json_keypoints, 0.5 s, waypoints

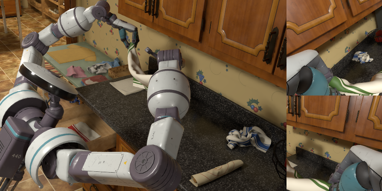R 620 -195 1335, 13 46 -88, 95 19 24, 0, tips 22 49 154, 31 62 155, 8 64 155. L 705 199 1325, 11 -25 -96, -86 46 -21, 0, tips 22 -49 154, 30 -64 155, 6 -59 154. Base. Camera -305 -1171 1957, 55 68 -47, 79 -60 6
{"right": {"points": [604.1, -250.3, 1440.1, 610.2, -196.5, 1332.6, 629.2, -192.8, 1337.4], "thumb": [21.7, 48.6, 154.3], "index": [30.7, 61.6, 154.7], "middle": [8.4, 64.2, 155.3]}, "left": {"points": [692.3, 228.6, 1440.2, 696.6, 203.8, 1322.5, 713.8, 194.6, 1326.7], "thumb": [21.7, -49.3, 153.7], "index": [29.8, -63.8, 155.3], "middle": [6.2, -59.4, 153.5]}, "base": [0.0, 0.0, 0.000]}

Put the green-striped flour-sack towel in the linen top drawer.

{"right": {"points": [600.5, -255.5, 1408.6, 603.5, -191.6, 1306.6, 622.8, -188.5, 1311.1], "thumb": [25.3, 85.6, 137.6], "index": [28.0, 38.6, 143.5], "middle": [6.8, 51.0, 148.5]}, "left": {"points": [688.4, 220.2, 1463.9, 698.4, 201.8, 1345.3, 715.7, 192.7, 1349.8], "thumb": [25.7, -83.8, 138.0], "index": [28.3, -39.6, 144.4], "middle": [6.9, -50.2, 148.4]}, "base": [0.0, 0.1, 0.000]}
